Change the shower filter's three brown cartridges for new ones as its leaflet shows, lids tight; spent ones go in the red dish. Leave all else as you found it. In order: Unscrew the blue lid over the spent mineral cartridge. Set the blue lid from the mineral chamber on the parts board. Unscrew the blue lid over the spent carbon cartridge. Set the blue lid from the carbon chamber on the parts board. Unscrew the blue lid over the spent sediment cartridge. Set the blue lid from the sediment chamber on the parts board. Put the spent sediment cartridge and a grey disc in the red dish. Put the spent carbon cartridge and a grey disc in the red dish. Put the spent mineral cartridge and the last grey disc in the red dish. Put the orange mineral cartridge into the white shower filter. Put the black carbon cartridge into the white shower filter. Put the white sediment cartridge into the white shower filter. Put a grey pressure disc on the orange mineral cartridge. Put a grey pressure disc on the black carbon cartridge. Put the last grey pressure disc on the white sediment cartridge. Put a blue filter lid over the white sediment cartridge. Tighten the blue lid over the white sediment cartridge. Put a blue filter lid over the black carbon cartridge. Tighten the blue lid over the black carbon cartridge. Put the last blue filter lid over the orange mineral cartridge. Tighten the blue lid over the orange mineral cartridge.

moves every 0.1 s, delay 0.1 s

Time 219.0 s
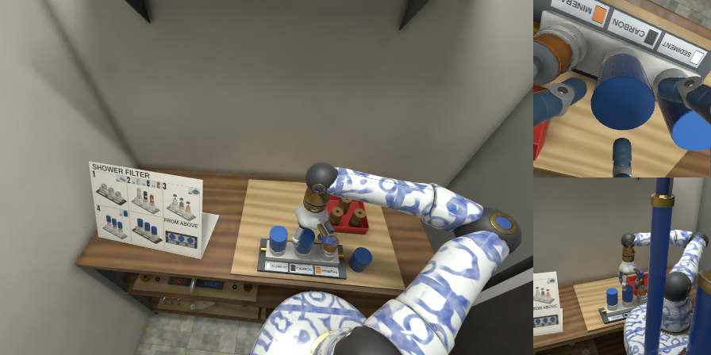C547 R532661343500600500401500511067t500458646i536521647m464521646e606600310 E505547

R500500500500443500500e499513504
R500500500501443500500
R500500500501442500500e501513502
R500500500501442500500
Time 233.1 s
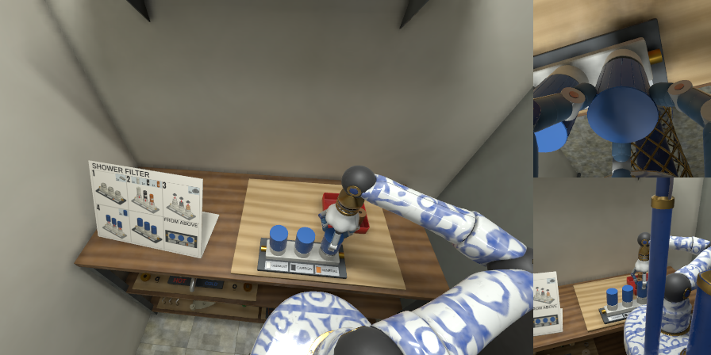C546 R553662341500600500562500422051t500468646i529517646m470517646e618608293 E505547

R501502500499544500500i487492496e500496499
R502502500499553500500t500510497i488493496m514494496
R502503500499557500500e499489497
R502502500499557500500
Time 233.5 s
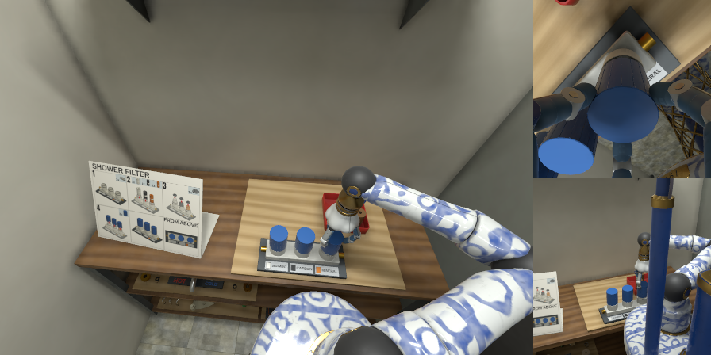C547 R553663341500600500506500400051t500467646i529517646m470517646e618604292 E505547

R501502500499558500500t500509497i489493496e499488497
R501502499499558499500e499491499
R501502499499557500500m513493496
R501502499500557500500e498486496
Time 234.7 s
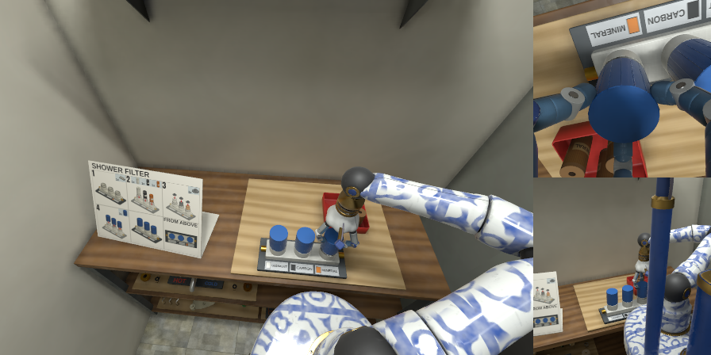C547 R553663340500600500452500588051t500468646i530517646m471518646e613583289 E504547

R499502500499557500500e492482499
R500502500499557501500
R500502501500558501500e490482498
R500502501500556500500
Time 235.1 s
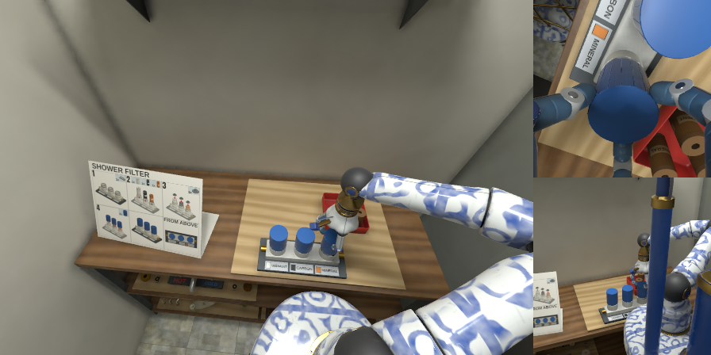C547 R553663340500600500534500594051t500467646i530516646m471517645e609575288 E505547

R500502501500548500500e490484500
R500502501500539500500t500507498i490496498m508495498
R500502501500527500500t500503499i497499499m503498499
R500502501500516500500t500499500i501500500m500501500
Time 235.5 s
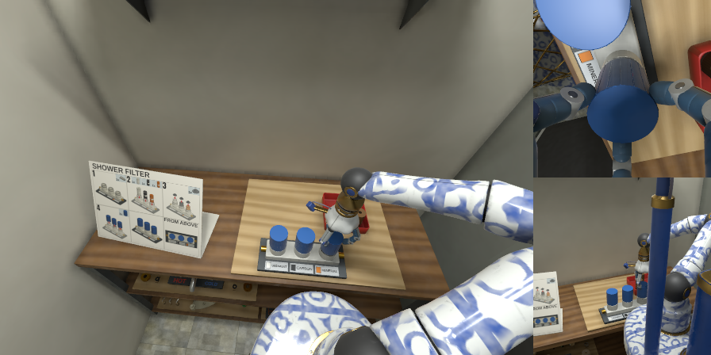C546 R553663341500600500582500557052t500467646i530516646m470517645e605569287 E504547

R500501501t500499500i501501500m499501500
R500498501500500500500t500499500i502501500m499501500e502503500
R500495500500486500500t500498500i502502500m498501500e505507498
R501492500500470500500t500494500i505503500m496503500e508510497
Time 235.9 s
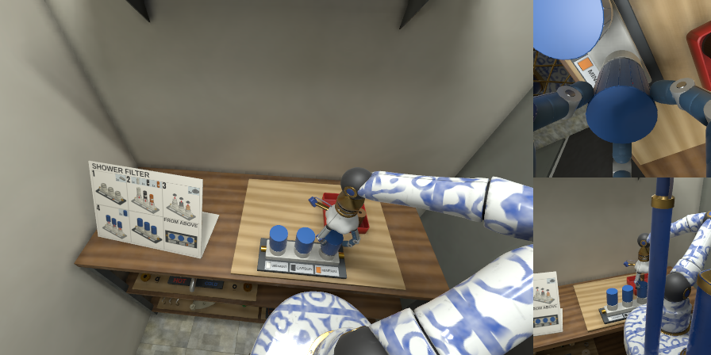C547 R553663341500600500589500546056t500464646i531517646m468518646e604568287 E505547

R501492500500456500500t500494500m495503501e511515499
R501495500500447500500i503502501m497502501e512519501
R501498500500444500500e511521503
R500499500500442500500
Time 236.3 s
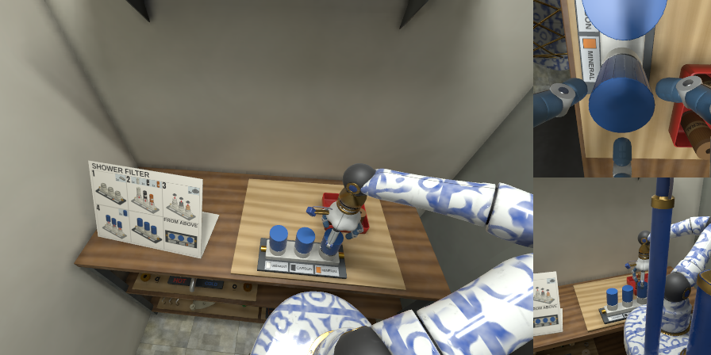C547 R553660341500600500546500589066t500459646i536520646m464521646e609574286 E505547

R500500500501442500500i500501500e509521504
R499500500501443500500e509522504
R500500500500442499500e507521506
R500500500500442499500
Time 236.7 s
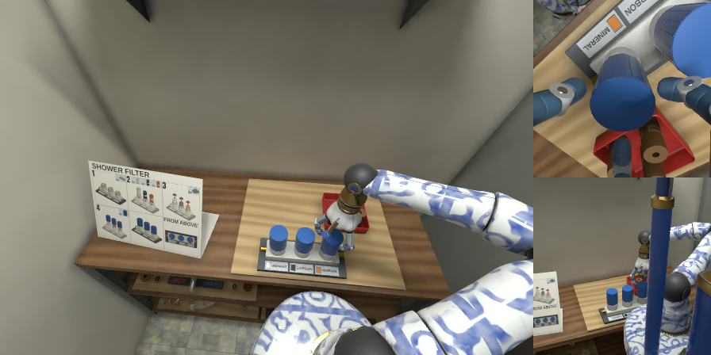C547 R553660341500600500461499592067t500458646i536521647m464521646e613584287 E504547

R500500500501443500500e505518503
R500500499500443500500
R500500500500442500500e504518505
R499500501501442500500
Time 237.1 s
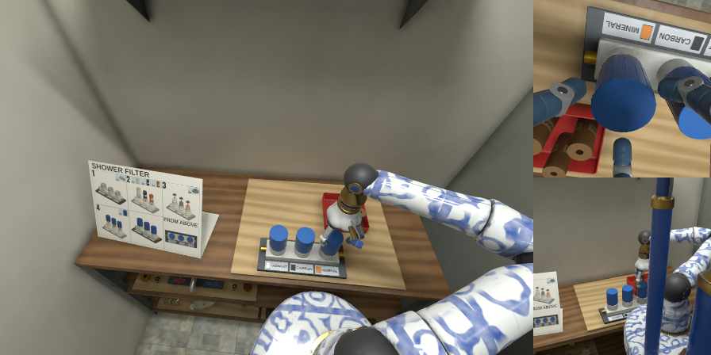C547 R553660341500600500404500529068t500458646i536521647m464521646e615591289 E505547

R500501500501443500500e503518504
R500500499501443499500
R500500500501442500500e501516504
R500500500500442500500
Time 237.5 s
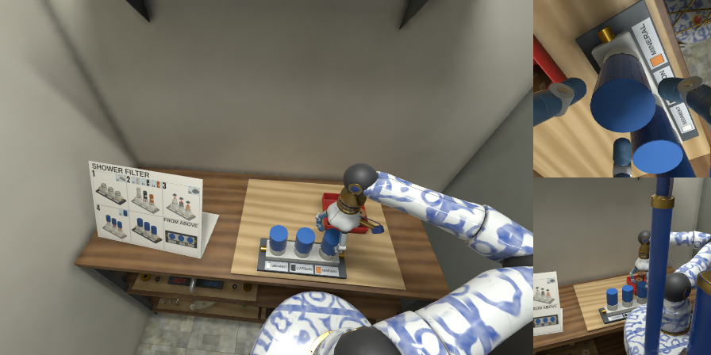C547 R553660341500600500423500436068t500458646i536521647m464521646e617601291 E505547

R500500500500443500500e501515504
R499500500501443500500
R500503500501443500500e501517503
R500507499501444500500t500502500i498498500m502498500
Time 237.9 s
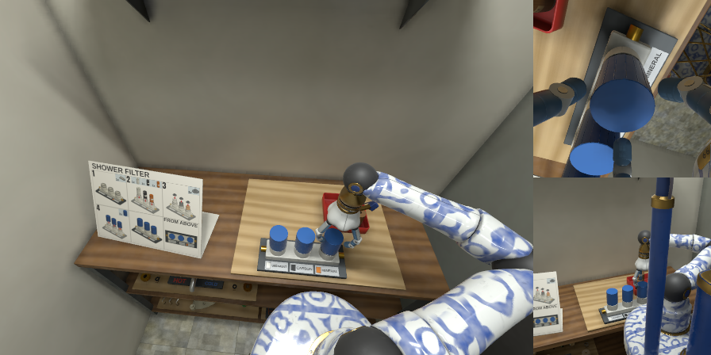C547 R553660341500600500499500400068t500458646i536521647m464521646e618607292 E505547

R500508500501451500500t500505500i496497500m504497500e500514502
R500507500500462500500i496497500e500512502
R500505500500479500500t500505500i495498500m504498500
Rt500505500i495498500m504498500
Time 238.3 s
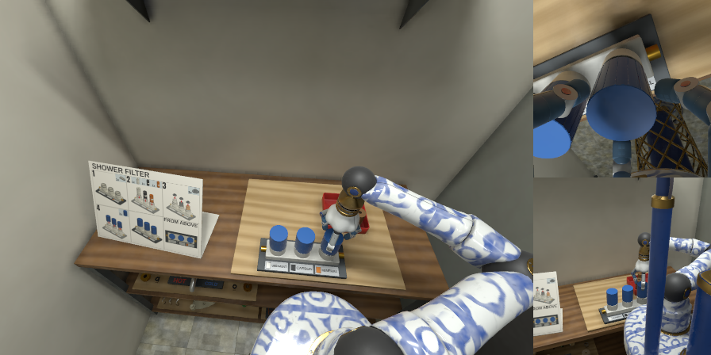C547 R553663341500600500558500418060t500462646i533519647m467519647e618612293 E505547

Ri495498500m504498500
Rt500499500i496497500m504498500
R500499500500502500500t500501499i498498499m502499499
R500500500500515500500t500506499i494496498m507496498
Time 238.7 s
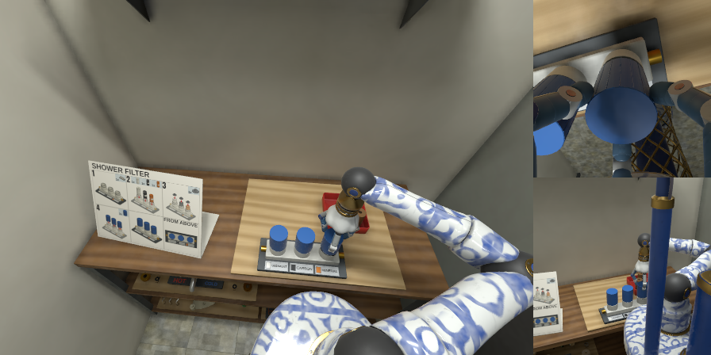C547 R553663341500600500562500422054t500465647i529517647m469518647e618612293 E505547

R500500500500530500500t500511497i489494496m511493496e500496499
R500500499500543500500t500511498i487494496m512491496
R500500499499552500500e500490498
R500499499499556500500i487494496e499490499
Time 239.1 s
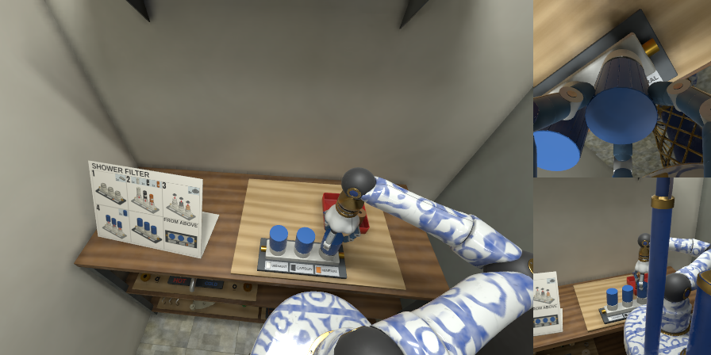C547 R553664340500600500516500401051t500466646i528516646m471517646e618609292 E505547

R500500500499557500500t500510497e499490499
R500500499499557500500e499488498
R499500499499557500500e499487498
R499500499499557500500e499490499
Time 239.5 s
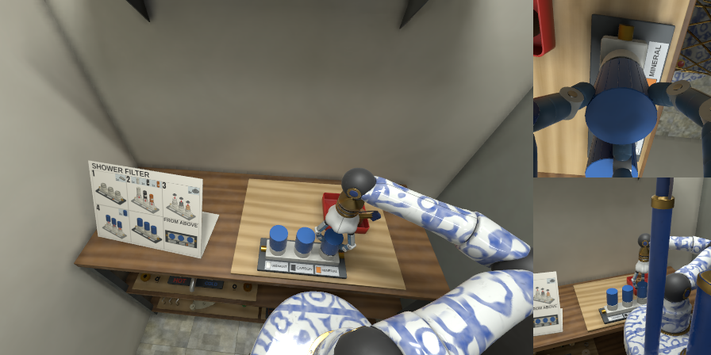C547 R553664340500600500444500417051t500466646i528516646m470517646e618605291 E505547

R500499500499556500500
R500500500499556500500e498487499
R500500500499557500500e498489499
R499499500499557500500
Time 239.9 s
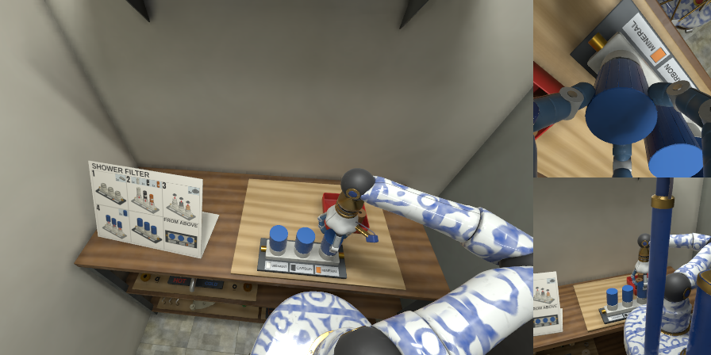C547 R553664340500600500401500488051t500466646i528516646m470517646e617600291 E505547

R499499500499557500500e498487498
R500500500500557500500
R500500500500557500500e497486497
R500499500499556500500
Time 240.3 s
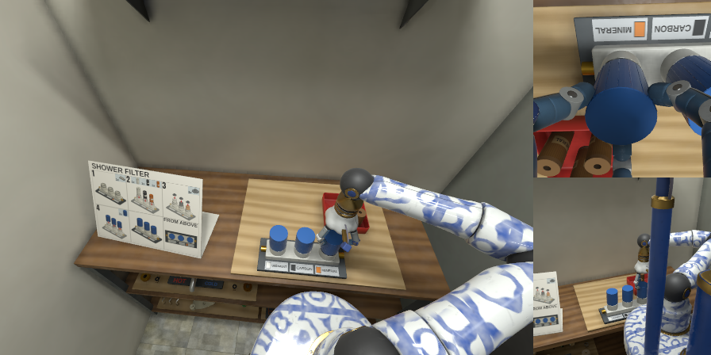C547 R553664340501600500427500568051t500466646i528516647m470517646e616593290 E505547

R500499500499557501500e496486498
R500500500500557500500
R500500500500556500500e496485497
R500499500500556500500i487494496m511490496
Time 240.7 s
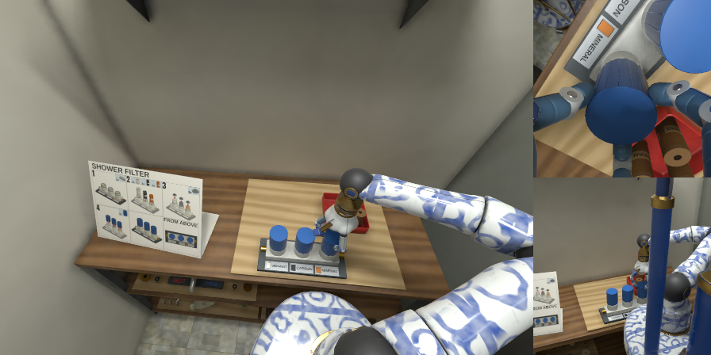C547 R553664341501600500504500600051t500466646i528516647m470517646e613586290 E505547

R501499500500555501500e494484496
R500500500500548501500
R501499500500538500500t500507498i491496497m509493497e495489498
R500499500500526500500t500502499i497498499m503498499
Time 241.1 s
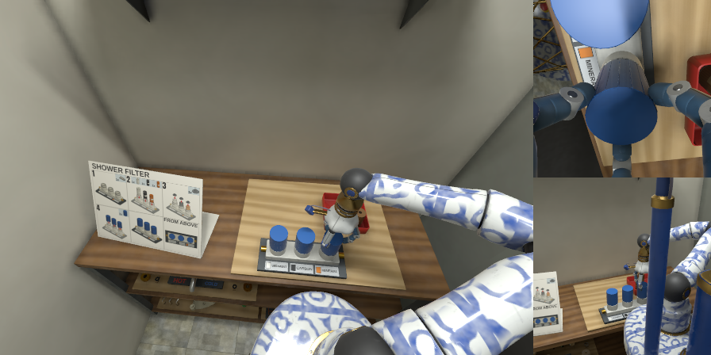C547 R553664341500600500575500567051t500466646i528517647m470517646e611579289 E504547

R500499500500515500500t500499500i501500500m500501500
R500498500500506500500t500499500i501501500m499501500
R500497500500499500500t500499500i501501500m498501500
R501493499500485500500t500498500i502502500m498500500
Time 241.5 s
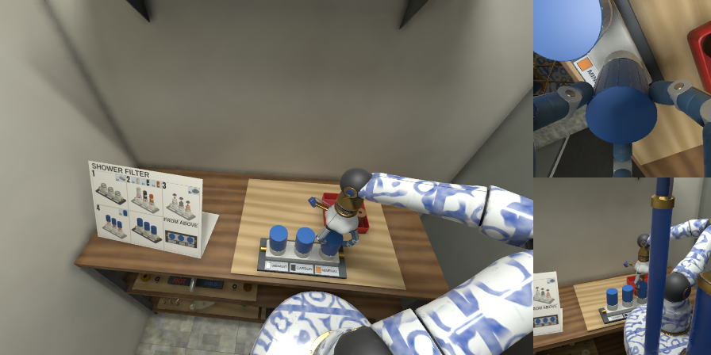C547 R553664341501600500589500545055t500465646i530517647m469519647e609576288 E505547

R501490499500470500500t500494500i506503500m495502500e506509497
R500491499500457501500t500493500i506504500e509516499
R500494500500447500500t500496500e509518501
R500497500501443500500i502501500e507519503
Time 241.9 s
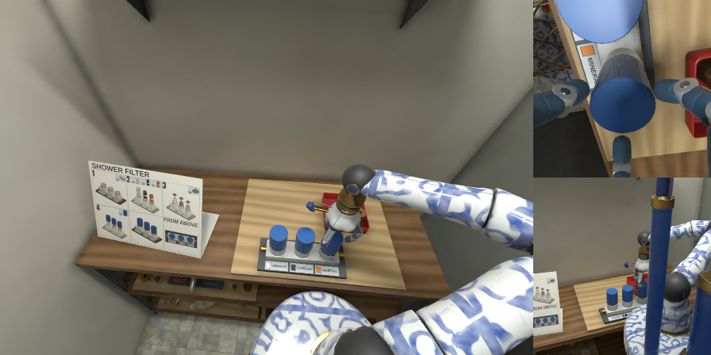C547 R553660340500600500564500577064t500459646i534520647m465520647e612580287 E505547

R499499500500442500500
R500500500500442500500e506520505
R500500501501443500500
R500501500500443500500e505519504
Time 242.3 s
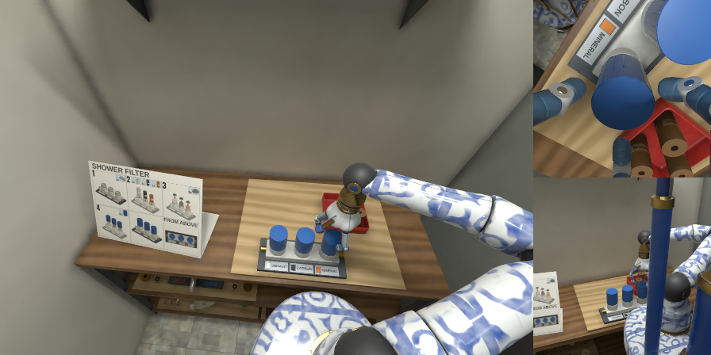C547 R553660340500600500482500598068t500458646i536521647m464521647e615588289 E505547

R500500500500442499500
R500500500501442500500e503516503
R500500500501443500500e503519504
R500500500500442500500
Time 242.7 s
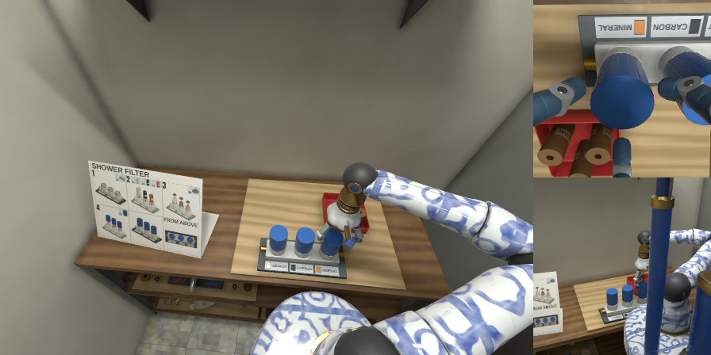C547 R553660340500600500413500549068t500458646i536521647m464521647e617596290 E505547

R499500500500442499500e501516506
R499500499501443500500
R500500500501443500500e501514503
R500500500501442500500
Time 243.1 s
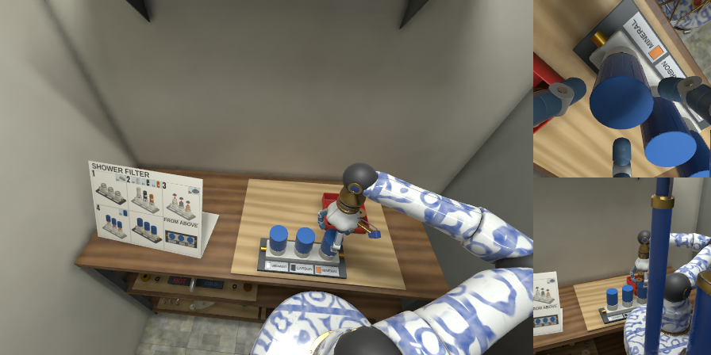C547 R553660340500600500406500465068t500458646i536521647m464521647e617603291 E505547

R500500500500442500500e500514504
R500500500501443499500e500506502
R500501500501443500500e500496499
R500503500500442500500
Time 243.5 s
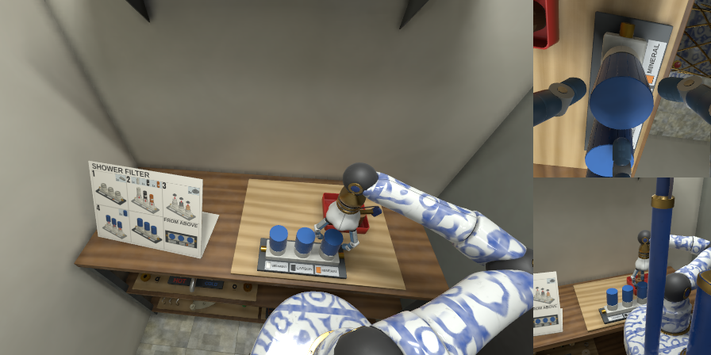C547 R553660341500600500467500406068t500458646i536521647m464521647e617608293 E505547

R500506500501444500500t500502500i497498500m503499500e500509501
R500508500501452500500t500505500i495497500m504498500e501516501
R500507499500463500500m504498500e501513501
R500504500500479500500t500505500i495497500m504497500
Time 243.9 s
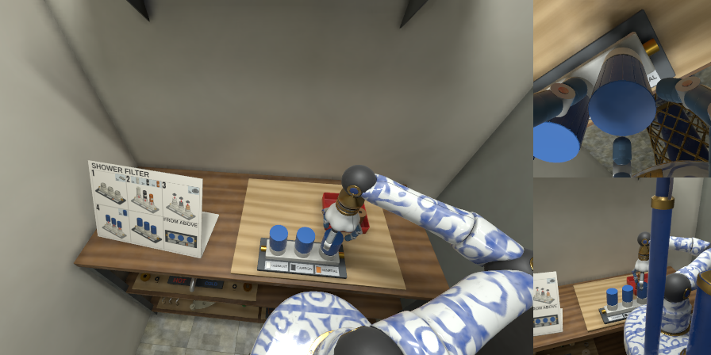C547 R553662341500600500547500411063t500460646i534520647m466520647e618610293 E505547

R500501500500493500500t500505500i495497500m504497500
Rt500505500i495497500m504497500
Rt500499500i500500499m505498500
R500500500500503500500t500503499i495497498m504498499
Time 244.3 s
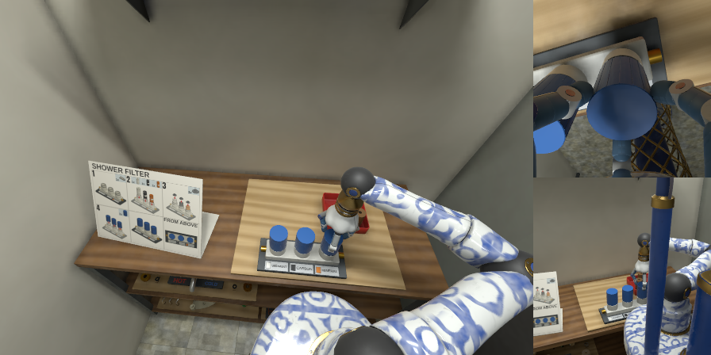C547 R553663341500600500562500422055t500465647i530518647m469517647e618612293 E505547

R500500500500515500500t500507498i490494496m508496497
R500500500500530500500t500511497i485492495m512493495e500496499
R500500500500543500500m512492495
R500500500500552500500m511492496e500491498
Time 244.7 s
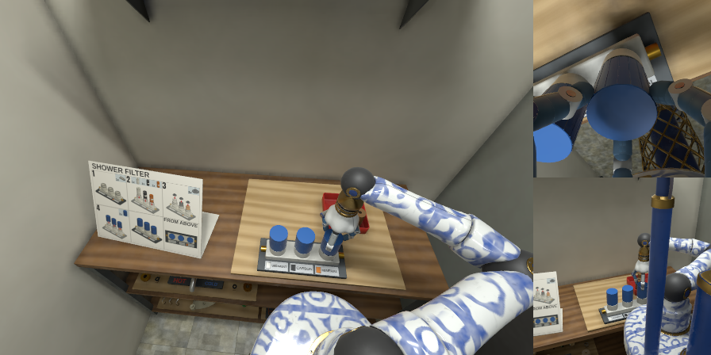C547 R553663341500600500543500410052t500466646i530516646m471517646e618611293 E505547

R500499500499556500500
R500499500499557500500e499489499
R500500500499557500500
R500499500499557500500e499488498
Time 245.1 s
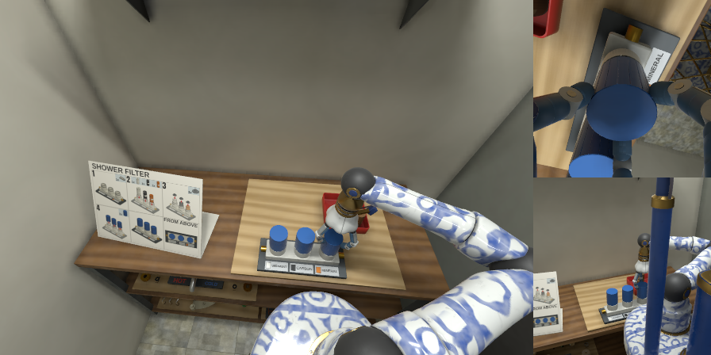C547 R553664341500600500463500407052t500466646i529516646m471517646e618606292 E505547

R500499500499557500500e499491499
R500500500500557500500
R500500500500556500500e498487498
R500499500499556500500e498489499
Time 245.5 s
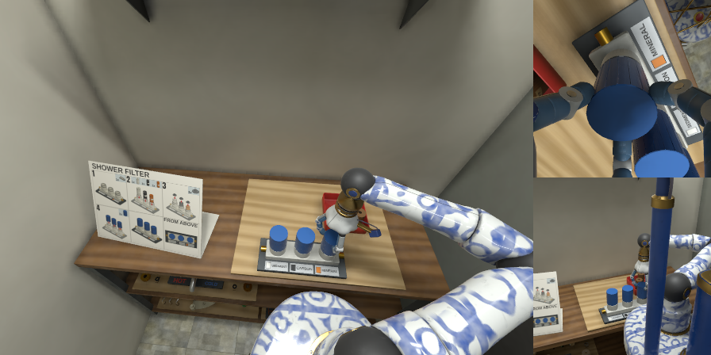C547 R553664341500600501402500478052t500466646i529517646m471517646e617600291 E505547

R500499500499557500500
R500500500499557500500e499487497
R500499499499557501500
R501499499500557501500e497486496
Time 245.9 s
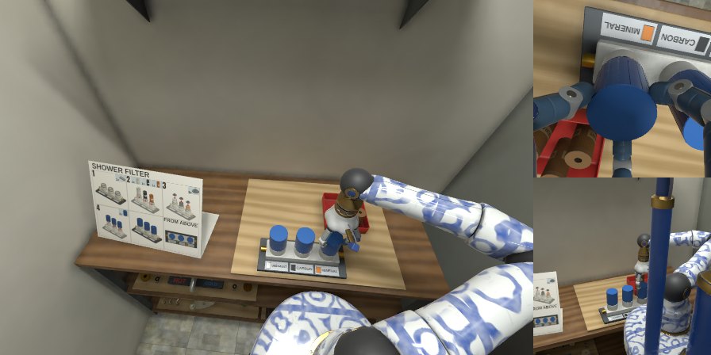C547 R553664341501600500414501550052t500466646i529516646m471517646e616595291 E505547

R500499500500557500500
R500499500499557500500i486494496m511491496e496485498
R500499500499557501500
R500499499500556501500e495485496
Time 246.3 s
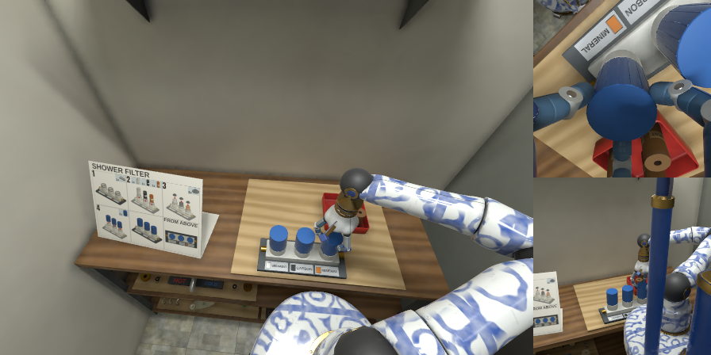C547 R553664341501600500482500598052t500466646i529517646m471517646e614588290 E505547

R500499499500557500500
R500499500500555500500e493483497
R500499500500547500500
R500499499500538500500t500507498i490495497m509494497e495489498
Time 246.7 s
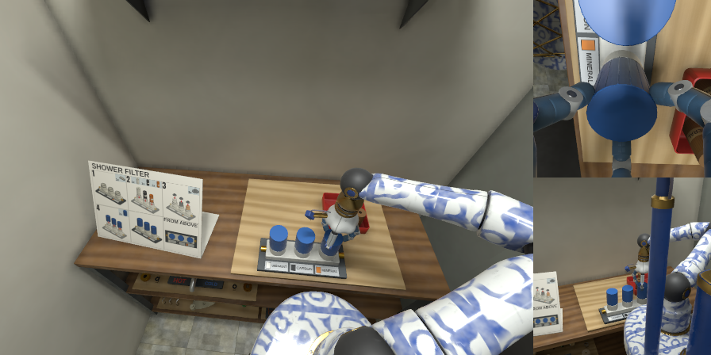C547 R553664341501600500562500578052t500466646i529517647m470517646e611580289 E505547

R500499499500526500500t500503499i497498499m503498499
R500499500500515501500t500499500i501500500m499500500
R500498500t500499500i501501500m499500500
R500497500500499500500t500498500i501501500m498500500
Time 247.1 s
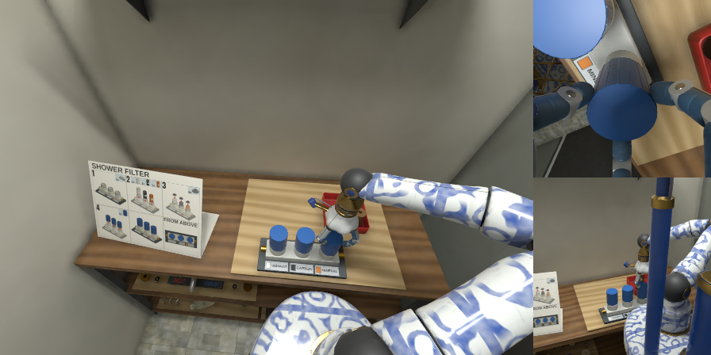C547 R553664341500600500589500546054t500465646i530517647m470518646e609577288 E505547

R500495500500485500500t500498500i501501500m498501500
R500493500500470500500t500494500i505503500m495503500e506509499
R500493500500456500500t500495500e509515500
R501495500500447500500e508517501
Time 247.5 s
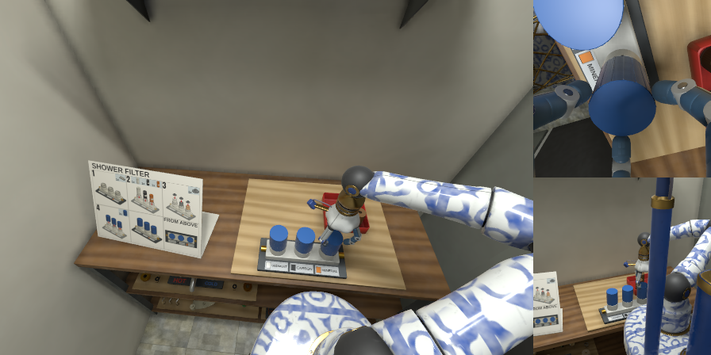C547 R553662341500600500577500564060t500462646i532519647m467519646e611578288 E504547

R500497500501444500500e508519502
R500499500501443500500
R500500500500442500500e506520505
R499500500500442499500
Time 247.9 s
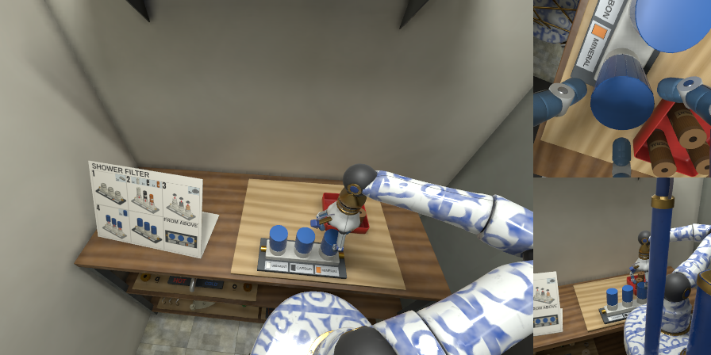C547 R553660341500600500493500600067t500459646i536521647m464520646e615588288 E505547

R500500500501442499500e503517505
R500500500500443500500
R500500500500443500500e503517504
R500500500501443500500
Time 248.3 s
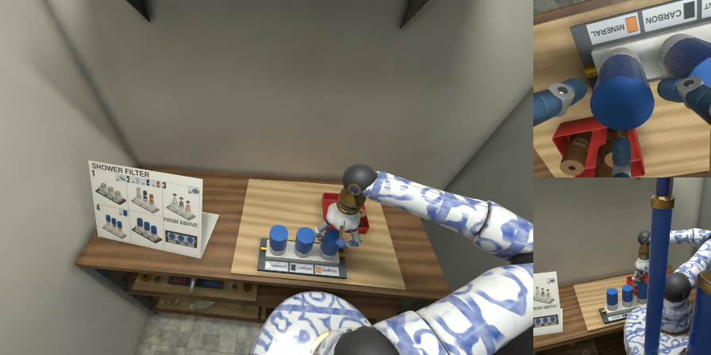C547 R553660341500600500426500567067t500459646i536521647m464520646e616594290 E504547

R500500500501443500500e502517504
R500500500500442500500
R500501500500442499500e501515505
R500500499501442499500
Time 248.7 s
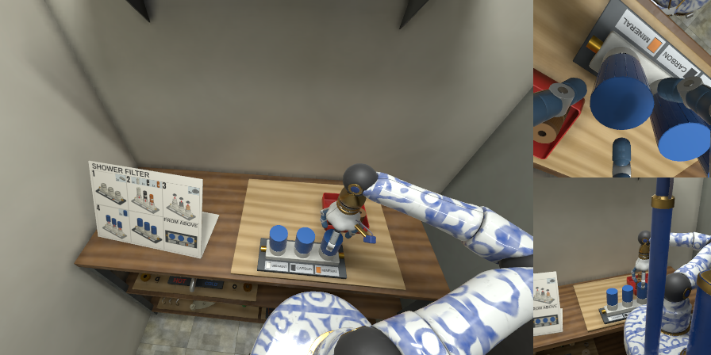C547 R553660341500600500401500486067t500459646i536521647m464520646e617601291 E505547

R499500500501442500500e501514503
R499500500500443500500e500516505
R500500500500443500500
R500500500501443500500e501502499
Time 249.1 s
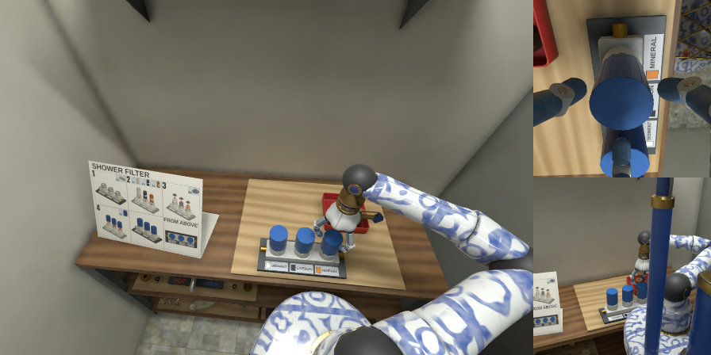C547 R553661341500600500448500415067t500459646i536521647m464520646e618608293 E505547

R500503500501442500500e501497498
R500506500501444500500t500502500i497498500m502499500
R500507500500452500500t500504500i496497500m504498500
R500507499500462500500t500504500i495497500m504498500e501512501
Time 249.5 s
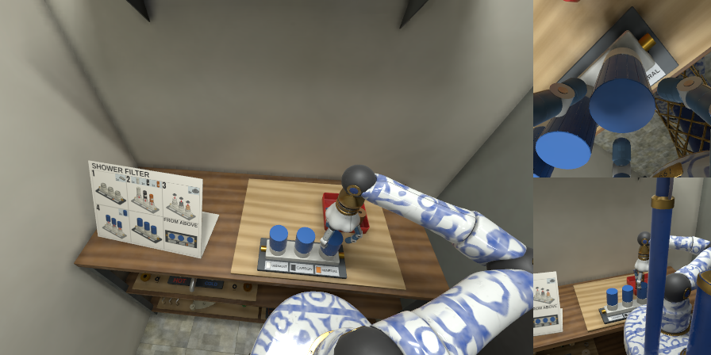C547 R553662341500600500539500408065t500459646i535520647m464520646e618609293 E504547

R500505500500479500500t500504500i495497500m504498500
R500502500t500504500i495497500m504498500
R500500500501499500500t500504500i498499500m504498500
Rt500499500i500500499m504498500
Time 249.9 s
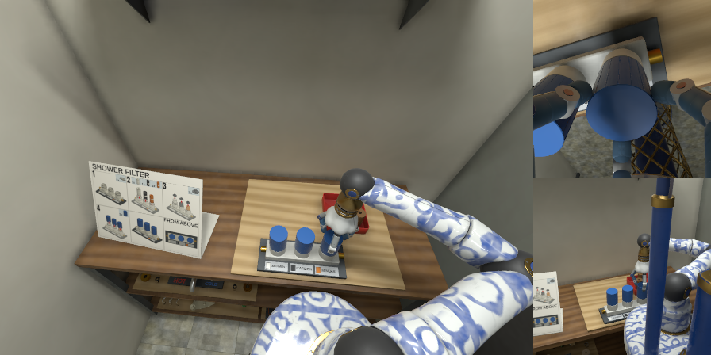C547 R553664341500600499562499422056t500464646i531518647m469518646e618612293 E505547

Rt500501500i497498499m502499500
R500500500500503500500t500506498i491494497m506497498
R500500500500515500500t500511497i485491495m512493495
R500499500499530500500t500514496i481490493m517490493e500494499
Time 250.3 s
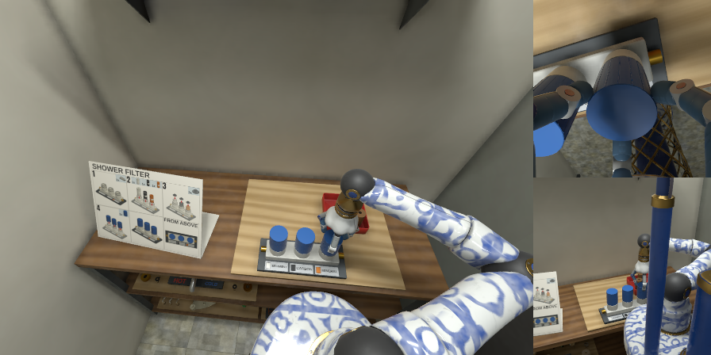C547 R553664340500600500559500419053t500465646i530517646m471517646e618611293 E505547

R500499500499544500500m516490494e500493499
R500499500500553500500e500491498
R500499500500557500500e500490498
R500499500499558500500
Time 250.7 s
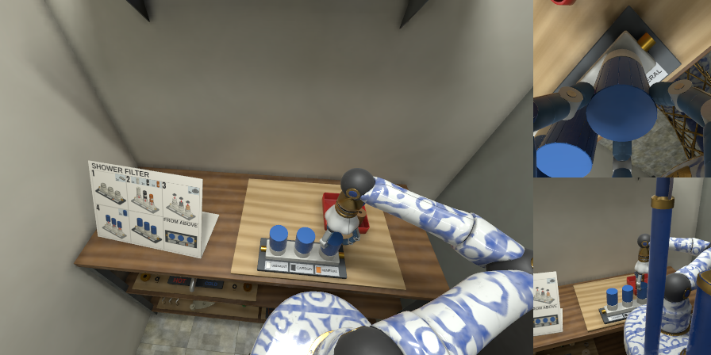C547 R553664340500600500505500400051t500466646i529517646m471517646e618608292 E505547

R500499500499558500500e499488499
R500499500499558500500
R500499500499558500500e499488498
R500499500500558500500e499490498
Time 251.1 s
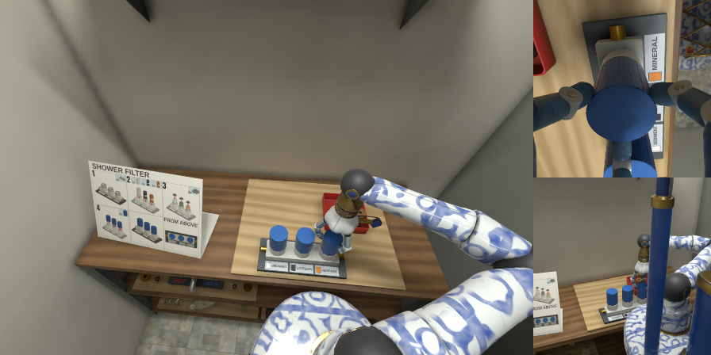C547 R553664341500600500419500441051t500466646i529517646m471517646e617602291 E505547

R500499500500558500500
R500499500499558500500e498486498
R500499500499558500500
R500499500500558501500e498486496
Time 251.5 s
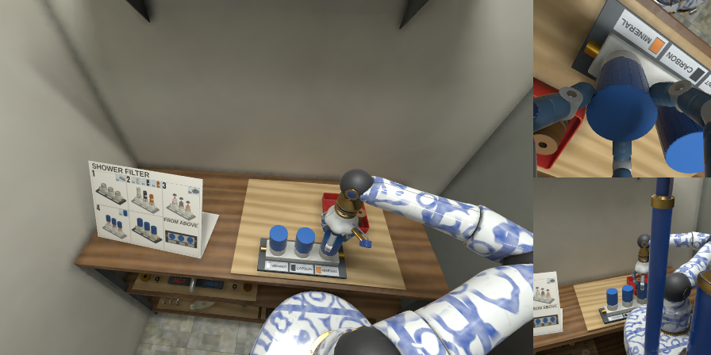C547 R553664341501600500401501514051t500466646i529517646m471517646e617597291 E505547

R500499500500557501500e498489497
R500499500499557500500
R500499500499558500500e496485498
R500499500500558500500
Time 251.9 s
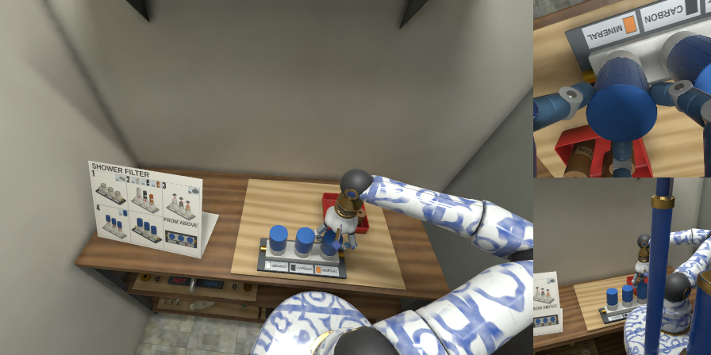C547 R553665341501600500447501585051t500466646i529517646m471517646e615590290 E505547

R501499500500558501500e496485496
R500499500500558501500
R500499500500558500500e494483497
R500499500500556500500i480492493
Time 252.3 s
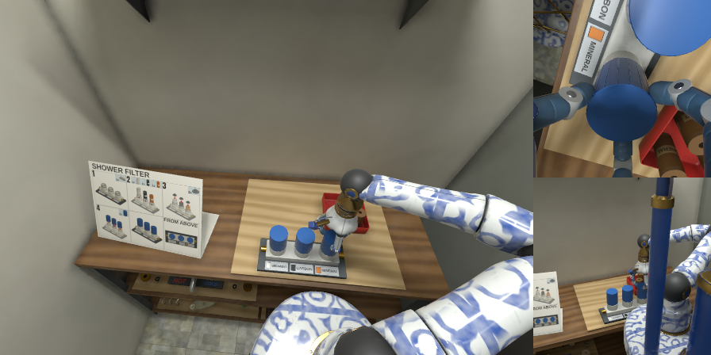C547 R553665341500600500541500591052t500466646i531515646m473518646e612582289 E505547

R499499500500549500500i479494493m513487495e494485497
R500499499500539500500i478500494m509480495
R501499499500523501500i478503494m508477494
hold
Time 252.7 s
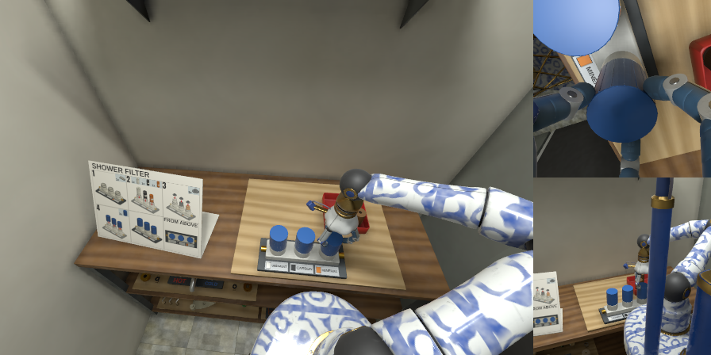C547 R553665341501600500586499551051t500466646i531510646m476524646e609577289 E505547

Ri478506494m506475494
hold
R501499499500503500500i478507494
R501499498500509500500
